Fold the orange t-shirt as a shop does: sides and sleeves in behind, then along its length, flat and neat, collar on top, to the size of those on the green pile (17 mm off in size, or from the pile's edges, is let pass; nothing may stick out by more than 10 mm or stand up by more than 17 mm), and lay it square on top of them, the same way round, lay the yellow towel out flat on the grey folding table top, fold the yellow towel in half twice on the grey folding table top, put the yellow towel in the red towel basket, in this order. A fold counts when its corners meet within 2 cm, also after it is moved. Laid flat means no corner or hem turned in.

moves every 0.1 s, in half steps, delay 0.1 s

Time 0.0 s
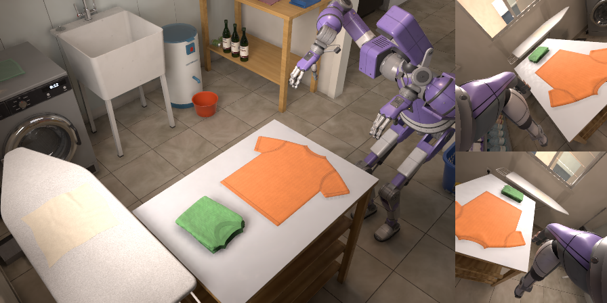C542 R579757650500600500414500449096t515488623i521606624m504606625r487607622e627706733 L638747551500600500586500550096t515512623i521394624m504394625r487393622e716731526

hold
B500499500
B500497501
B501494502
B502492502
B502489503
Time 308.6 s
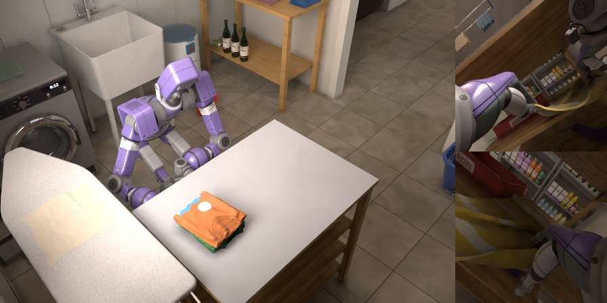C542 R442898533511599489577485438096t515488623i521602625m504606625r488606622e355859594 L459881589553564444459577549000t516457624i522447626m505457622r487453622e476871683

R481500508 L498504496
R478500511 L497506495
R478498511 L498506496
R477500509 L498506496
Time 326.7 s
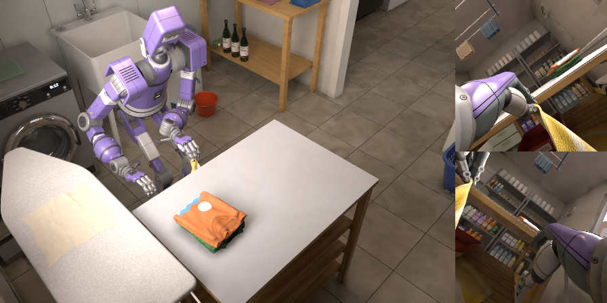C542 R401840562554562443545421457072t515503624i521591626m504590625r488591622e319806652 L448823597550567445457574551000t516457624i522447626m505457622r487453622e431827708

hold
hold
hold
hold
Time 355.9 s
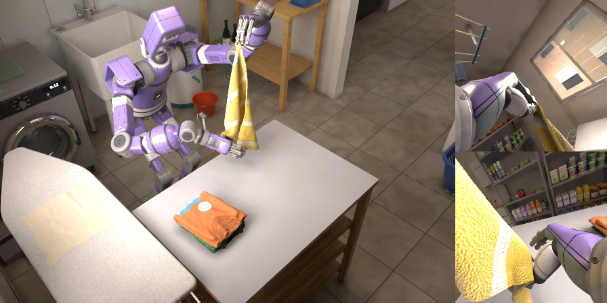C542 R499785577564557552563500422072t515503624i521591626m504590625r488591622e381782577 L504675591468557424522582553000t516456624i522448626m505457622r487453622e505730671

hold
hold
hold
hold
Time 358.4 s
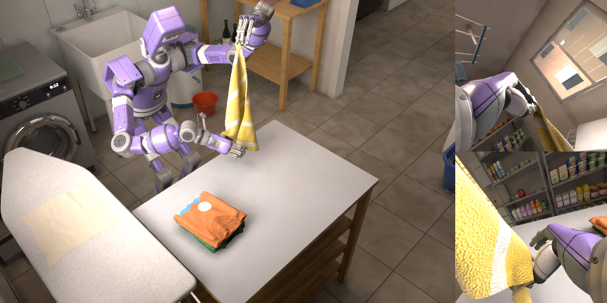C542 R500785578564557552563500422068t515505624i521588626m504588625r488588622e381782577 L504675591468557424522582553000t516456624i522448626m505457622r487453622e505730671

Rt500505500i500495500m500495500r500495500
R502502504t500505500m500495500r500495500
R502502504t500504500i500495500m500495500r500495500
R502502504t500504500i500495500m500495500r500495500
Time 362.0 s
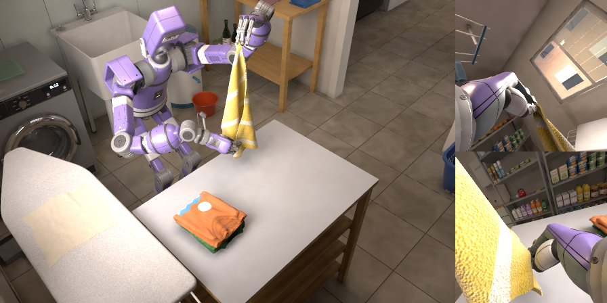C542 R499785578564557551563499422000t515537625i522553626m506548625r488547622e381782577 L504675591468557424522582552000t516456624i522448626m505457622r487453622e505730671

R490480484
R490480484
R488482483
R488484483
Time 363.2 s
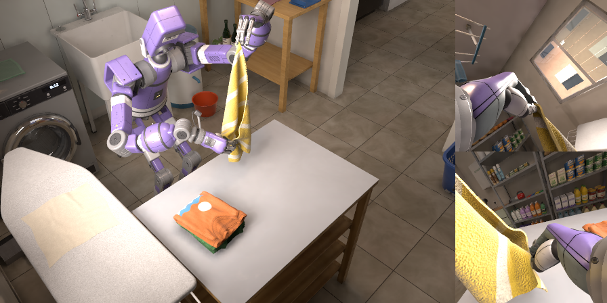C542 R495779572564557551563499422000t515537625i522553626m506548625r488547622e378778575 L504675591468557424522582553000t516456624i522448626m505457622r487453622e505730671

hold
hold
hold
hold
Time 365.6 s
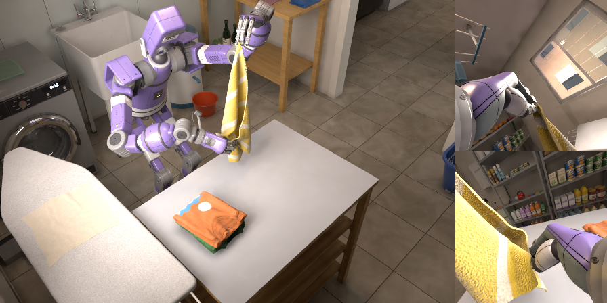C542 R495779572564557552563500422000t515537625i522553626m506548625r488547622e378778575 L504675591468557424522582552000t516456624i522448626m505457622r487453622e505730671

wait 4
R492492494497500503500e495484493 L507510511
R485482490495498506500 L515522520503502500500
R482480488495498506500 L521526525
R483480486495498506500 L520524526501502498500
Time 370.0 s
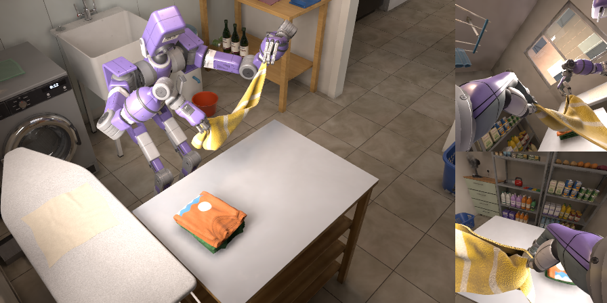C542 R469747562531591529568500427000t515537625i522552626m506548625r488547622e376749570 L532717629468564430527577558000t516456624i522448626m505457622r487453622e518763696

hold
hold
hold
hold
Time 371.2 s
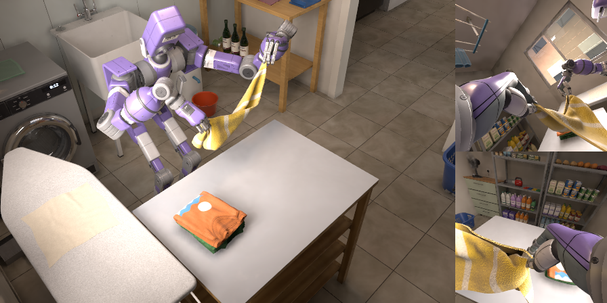C542 R469747562531591529568500427000t515537625i523553626m504548624r488547622e376748570 L532717629468564430527577558000t516456624i522448626m505457622r487453622e518763696

R498500499t501514496i498489496
R495500496t502513496m500499500
R494502492i499491497
R492504491t501513497e487498500
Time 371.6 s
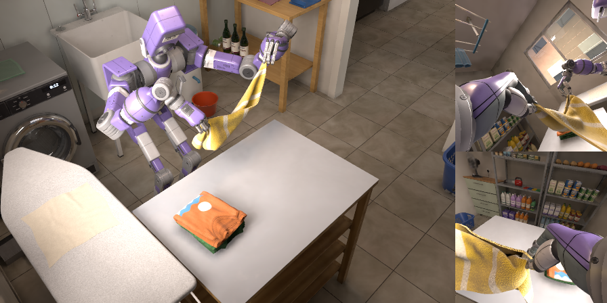C542 R468747561531591529568500427000t515535625i523551626m504548625r488547622e376749570 L532717629468564430527577558000t516456624i522448626m505457622r487453622e518763696

R492504491t501512497
R492504491
R492506491
R492504491
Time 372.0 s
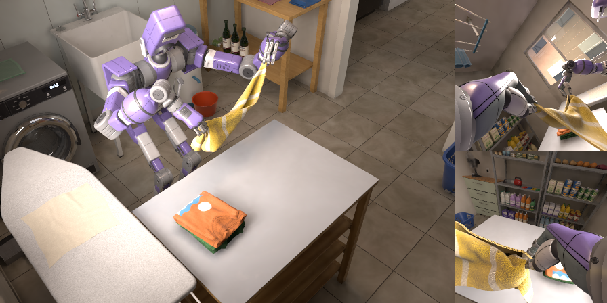C542 R467748560531591529568500427000t515535626i523552626m504548625r488547622e374749570 L532717629468564430527577558000t516456624i522448626m505457622r487453622e518763696

R490504490498500499500i498491497
R490504490 L499500502
R491502492
R491502492
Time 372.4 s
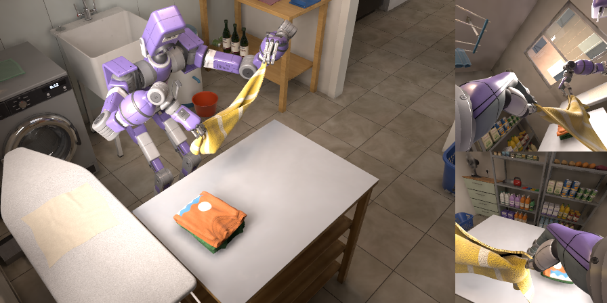C542 R465749558531591528568500427000t514535626i522552626m504548625r488547622e372749570 L532717629468564430527577558000t516456624i522448626m505457622r487453622e518763696

R492504491
hold
Rt501511497
hold
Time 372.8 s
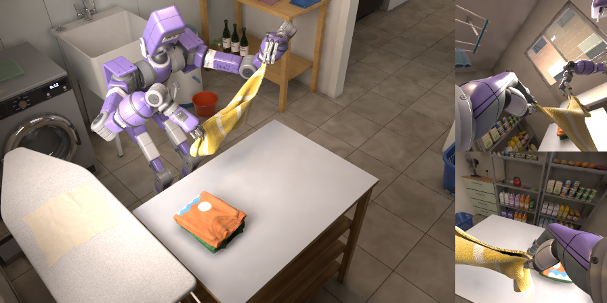C542 R463750556531591528568500427000t514535626i522552626m504548625r488547622e370750570 L532717629468564430527577558000t516456624i522448626m505457622r487453622e518763696

hold
hold
hold
hold
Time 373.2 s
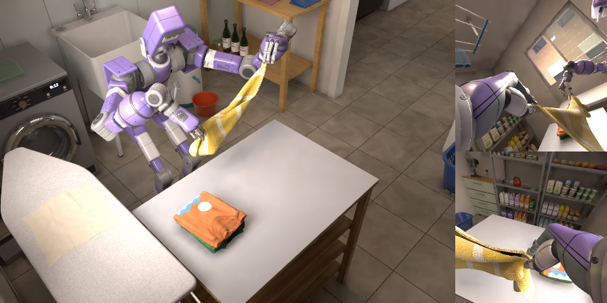C542 R463750556531591528568500427000t514535626i522552626m504548625r488547622e370750570 L532717630468564430527577558000t516456624i522448626m505457622r487453622e518763696

hold
hold
hold
hold
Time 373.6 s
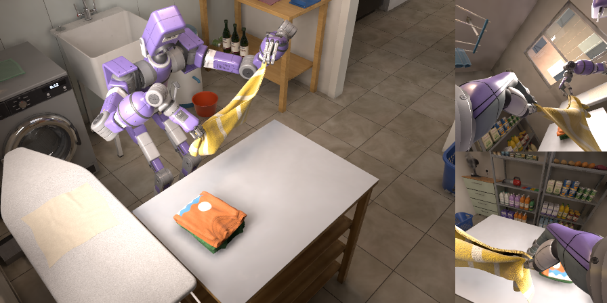C542 R463750556531591528568500427000t514535626i522552626m504548625r488547622e370750570 L532717630468564430527577558000t516456624i522448626m505457622r487453622e518763696

R510510500503498497500t501514496i498489496m500498499 L492486488
R522518502508498494500t503525490i497484493m500495497 L483474476499500502500
R524522502509498492500t505536483i496477489m501492495 L482470472
R524522502508500491500t506539480i497474487m501491495 L482468472
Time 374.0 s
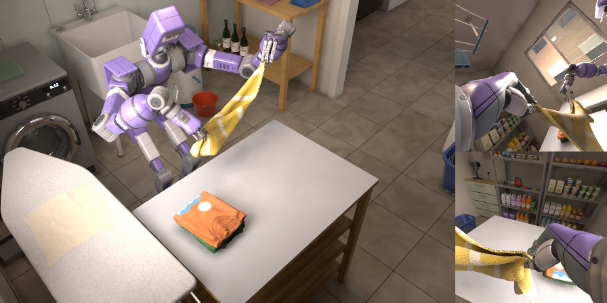C542 R467752556533589532569500428000t513537625i520553626m504548625r488547622e371751570 L530714626467564430527577558000t516456624i522448626m505457622r487453622e518761694

R526522503508500491500 L480468474
R526522503508498491500 L480468474497498500500
R524522502508498494500 L480470474
R526522503508500494500 L480470474
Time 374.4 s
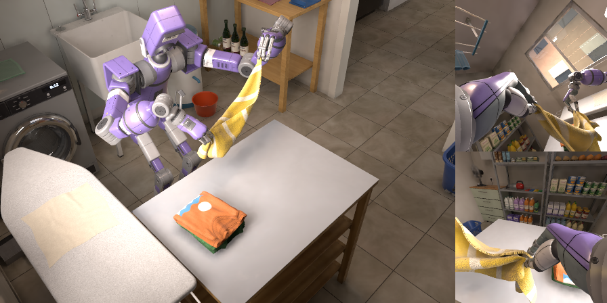C542 R472757557539584537570500428000t514537625i522553626m503547624r488547622e373756570 L526707620468563429526578557000t516456624i522448626m505457622r487453622e517757690

R526522503508500491500 L480468474
R526522500508498491500 L480468474499500502500
R524520502508498491500 L480470474
R526522503508500491500 L480470474497500500500
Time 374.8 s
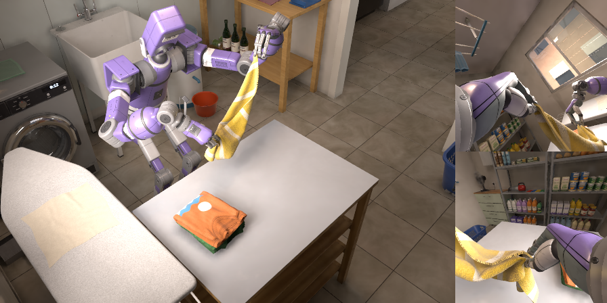C542 R478762558543580543570500429000t514537625i522553626m503547624r488547622e375760570 L521700614467563429526578557000t516456624i522448626m505457622r487453622e516752686

R526522503508500491500 L482470472
R526522503508498494500 L482468475
R526520506508498494500 L481472476499500502500
R528522507505498494500 L484478479
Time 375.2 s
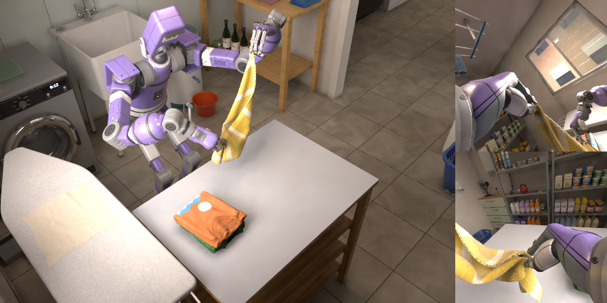C542 R484766559547574548571500430000t514537625i522553626m503547624r488547622e378764571 L517693609467562429526579556000t516456624i522448626m505457622r487453622e514746681

R526520509504498495500e513508503 L484480479497498500500
R526520509505498497500 L484480479497498500500
R528520507505498494500 L484478479
R528522510505498494500 L484478479497500500500
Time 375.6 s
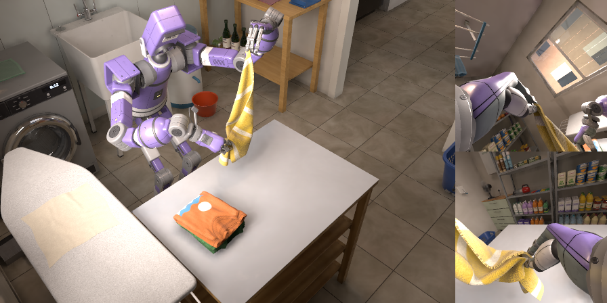C542 R490770561549571551572500431000t514537625i522553626m503547624r488547622e382767572 L513689604467561427525580555000t516456624i522448626m505457622r487453622e512743678

R528520510507498495500 L484478479497498500500
R528520510507498495500 L484478479
R526520509505498494500 L482478480499498502500
R528520510505498494500 L482478478
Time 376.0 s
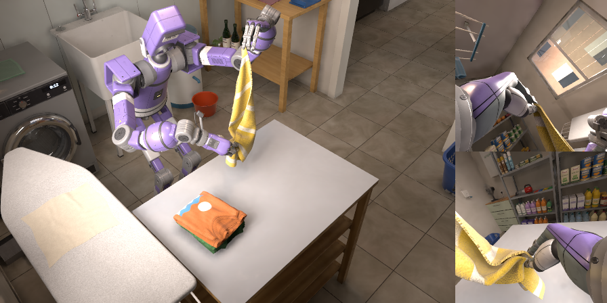C542 R496775563551566555573500432000t514537625i522553626m503547624r488547622e386770574 L510684599468560426524580554000t516456624i522448626m505457622r487453622e509739675

R529520508505498494500 L484480479497500500500
R526520509504498495500 L484480479497500500500
R526522509505498497500 L484478479499498502500
R528520510507498495500 L481478479499498502500
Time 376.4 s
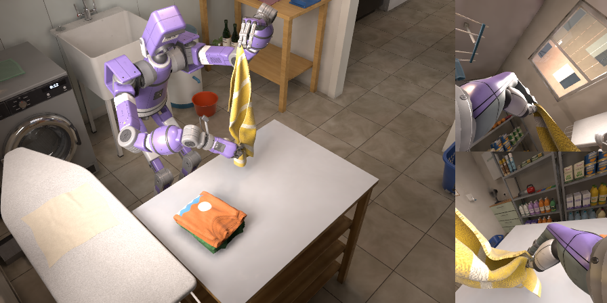C542 R503779565552562558575500433000t514537625i522553626m503547624r488547622e390774576 L506680594468559426524581554000t516456624i522448626m505457622r487453622e507734672

R528520510505498494500 L484478479497498500500
R526518509504500495500 L485480480
R515512504503500497500 L490488490
R504504501 L497496497
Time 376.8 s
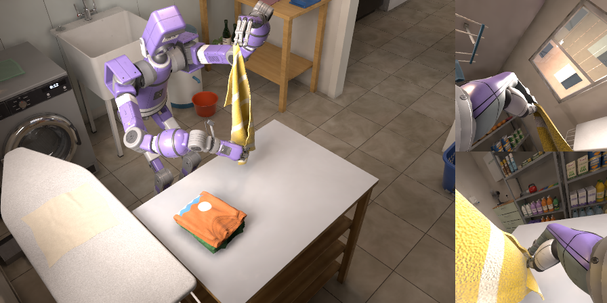C542 R508783567554558561575500434000t514538625i522553626m503547624r488547622e395776578 L503675590468558425523582553000t516456624i522448626m505457622r487453622e504730669

L500500500499500502500
hold
hold
hold
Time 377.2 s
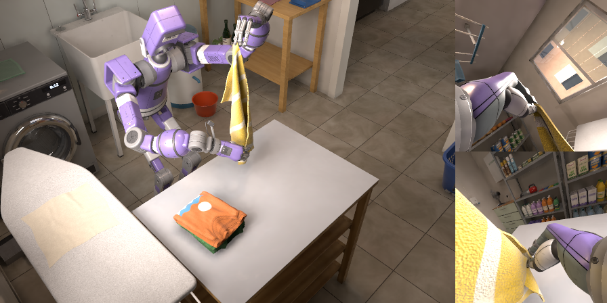C542 R508783567554557562575500434000t514538625i522553626m503547624r488547622e396777578 L502675590468557424522582553000t516456624i522448626m505457622r487453622e504730669

hold
hold
hold
hold
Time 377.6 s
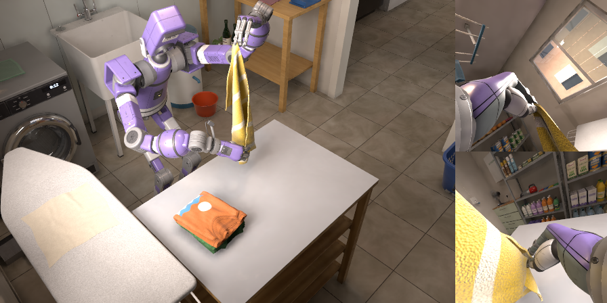C542 R508783567554557562575500434000t514538625i522553626m503547624r488547622e396777578 L502675590468557424522582553000t516456624i522448626m505457622r487453622e504730669

hold
hold
hold
hold
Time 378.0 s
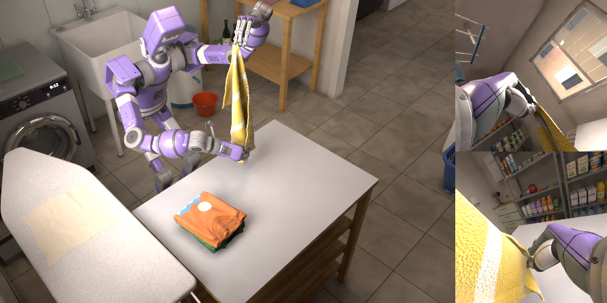C542 R508783567554557562575500434000t514538625i522553626m503547624r488547622e396777578 L502675590468557424522582553000t516456624i522448626m505457622r487453622e504730669

hold
hold
hold
hold
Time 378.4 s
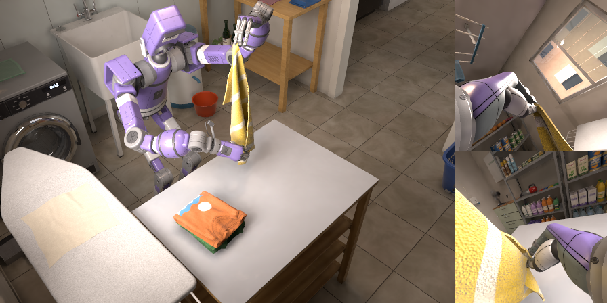C542 R508783567554557562575500434000t514538625i522553626m503547624r488547622e396777578 L502675590468557424522582553000t516456624i522448626m505457622r487453622e504730669

hold
hold
hold
hold
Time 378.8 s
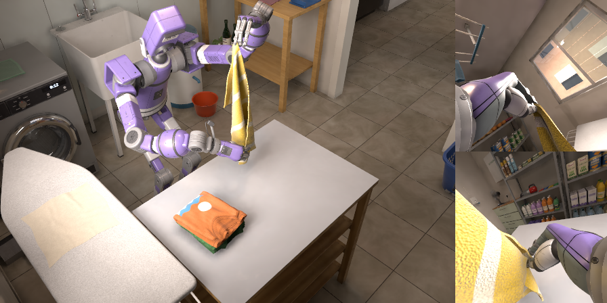C542 R508783567554557562575500434000t514538625i522553626m503547624r488547622e396777578 L502675590468557424522582553000t516456624i522448626m505457622r487453622e504730669

hold
hold
hold
hold
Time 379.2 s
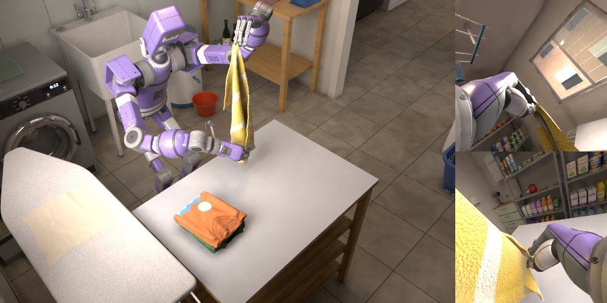C542 R508783567554557562575500434000t514538625i522553626m503547624r488547622e396777578 L502675590468557424522582553000t516456624i522448626m505457622r487453622e504730669

hold
hold
hold
hold
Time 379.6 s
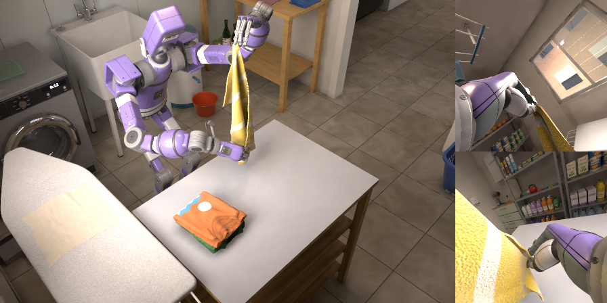C542 R508783567554557562575500434000t514538625i522553626m503547624r488547622e396777578 L502675590468557424522582553000t516456624i522448626m505457622r487453622e504730669

hold
hold
hold
hold
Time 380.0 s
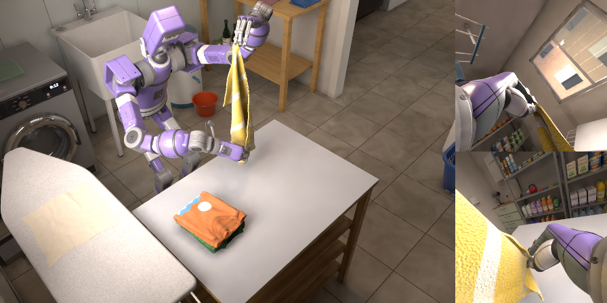C542 R508783567554557562575500434000t514538625i522553626m503547624r488547622e396777578 L502675590468557424522582553000t516456624i522448626m505457622r487453622e504730669

hold
hold
hold
hold
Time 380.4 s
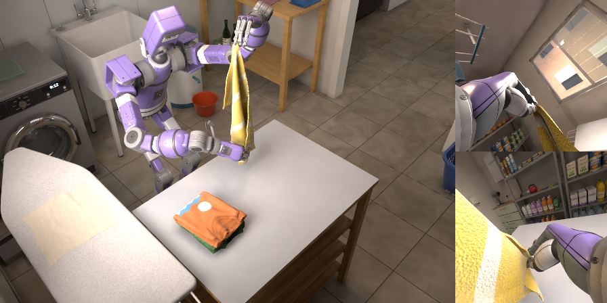C542 R508783567554557562575500434000t514538625i522553626m503547624r488547622e396777578 L502675590468557424522582553000t516456624i522448626m505457622r487453622e504730669

hold
Rt504529486i498481491m502496497r499503500
Rt502511495i499496497m501506500r499510500
Rt501495499i500508499m500512501r500514500
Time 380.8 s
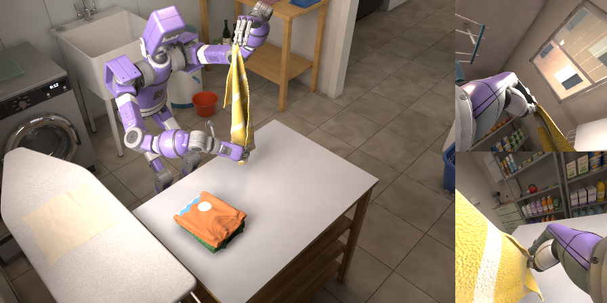C542 R508783567554557562575500434000t514538625i520554627m503548624r487549622e396777578 L502675590468557424522582553000t516456624i522448626m505457622r487453622e504730669

Rt501492500i501512500m501514501r501509499
Rt501490501i500509499m501514501r500508500
Rt501494501i500504500m501506501
Rt500499500i500499499
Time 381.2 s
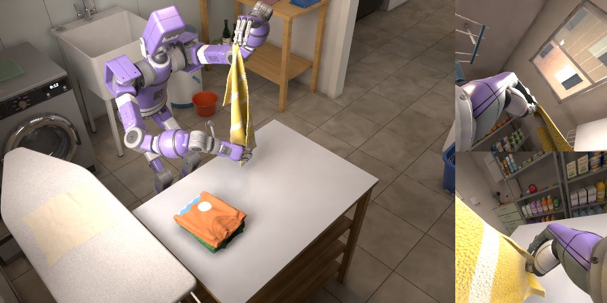C542 R508783567554557562575500434019t515530624i521565625m504564625r488562622e396777578 L502675590468557424522582553000t516456624i522448626m505457622r487453622e504730669

Ri500498500m500499500
hold
hold
hold
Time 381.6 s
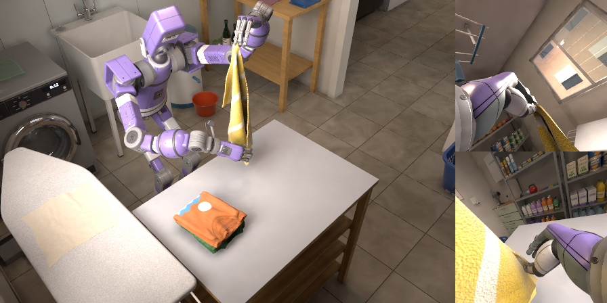C542 R508783567554557562575500434018t515530624i521563625m504564625r487564622e396777578 L502675590468557424522582553000t516456624i522448626m505457622r487453622e504730669

hold
hold
hold
hold
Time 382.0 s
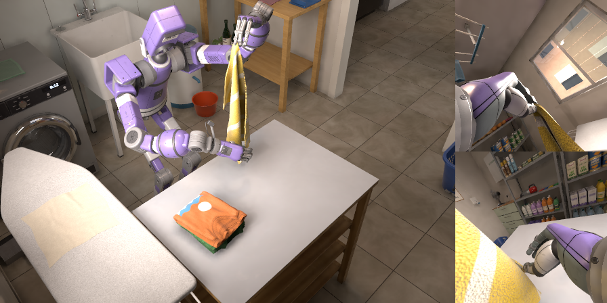C542 R508783567554557562575500434018t515530624i521563625m504564625r487564622e396777578 L502675590468557424522582553000t516456624i522448626m505457622r487453622e504730669

hold
hold
hold
hold
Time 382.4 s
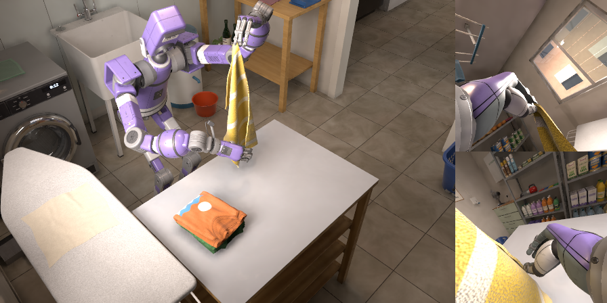C542 R508783567554557562575500434018t515530624i521563625m504564625r487564622e396777578 L502675590468557424522582553000t516456624i522448626m505457622r487453622e504730669

hold
hold
hold
hold
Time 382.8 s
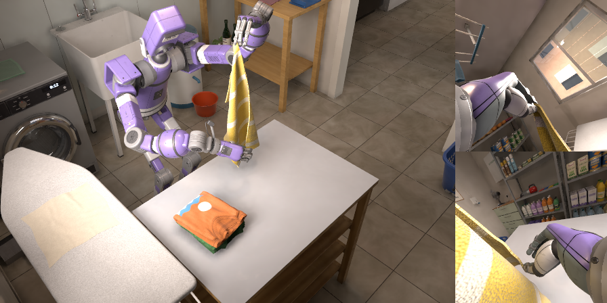C542 R508783567554557562575500434018t515530624i521563625m504564625r487564622e396777578 L502675590468557424522582553000t516456624i522448626m505457622r487453622e504730669

hold
hold
hold
hold
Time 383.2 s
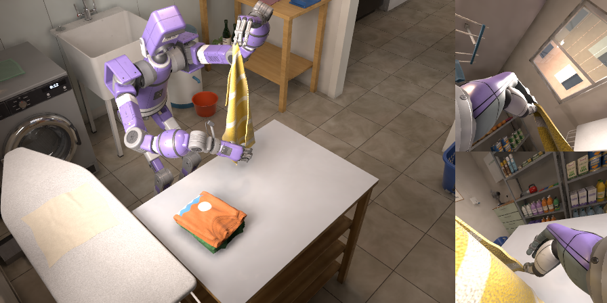C542 R508783567554557562575500434018t515530624i521563625m504564625r487564622e396777578 L502675590468557424522582553000t516456624i522448626m505457622r487453622e504730669

hold
hold
hold
hold
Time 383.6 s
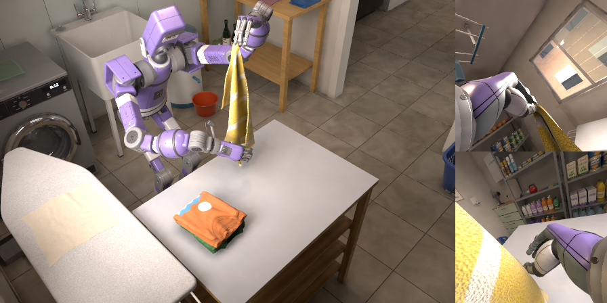C542 R508783567554557562575500434018t515530624i521563625m504564625r487564622e396777578 L502675590468557424522582553000t516456624i522448626m505457622r487453622e504730669

hold
hold
hold
hold
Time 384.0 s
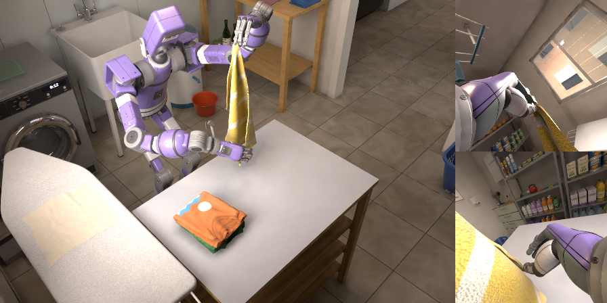C542 R508783567554557562575500434018t515530624i521563625m504564625r487564622e396777578 L502675590468557424522582553000t516456624i522448626m505457622r487453622e504730669

hold
hold
hold
hold
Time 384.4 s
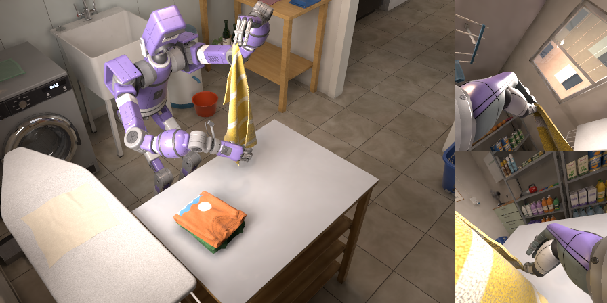C542 R508783567554557562575500434018t515530624i521563625m504564625r487564622e396777578 L502675590468557424522582553000t516456624i522448626m505457622r487453622e504730669

hold
hold
hold
hold
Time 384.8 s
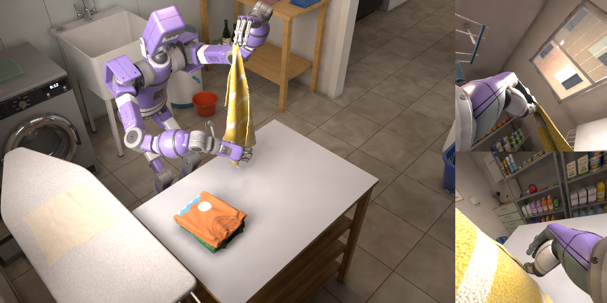C542 R508783567554557562575500434018t515530624i521563625m504564625r487564622e396777578 L502675590468557424522582553000t516456624i522448626m505457622r487453622e504730669

hold
hold
hold
hold
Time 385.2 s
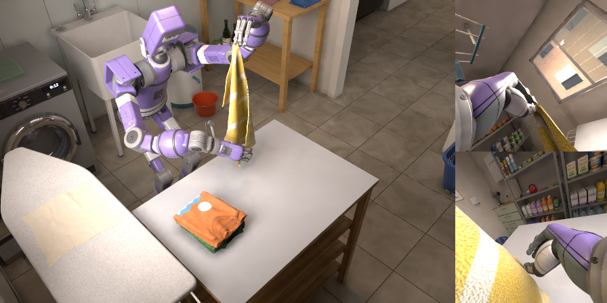C542 R508783567554557562575500434018t515530624i521563625m504564625r487564622e396777578 L502675590468557424522582553000t516456624i522448626m505457622r487453622e504730669

hold
hold
hold
hold
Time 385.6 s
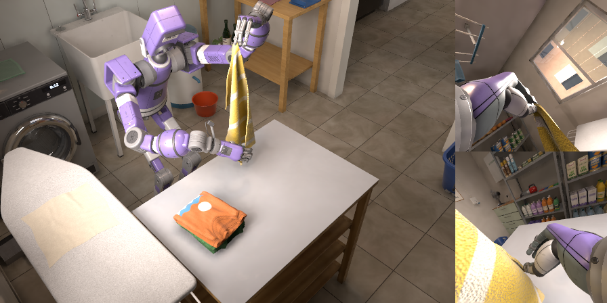C542 R508783567554557562575500434018t515530624i521563625m504564625r487564622e396777578 L502675590468557424522582553000t516456624i522448626m505457622r487453622e504730669

hold
hold
hold
hold
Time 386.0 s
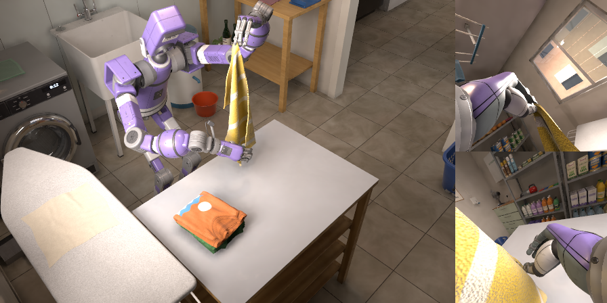C542 R508783567554557562575500434018t515530624i521563625m504564625r487564622e396777578 L502675590468557424522582553000t516456624i522448626m505457622r487453622e504730669

hold
hold
hold
hold
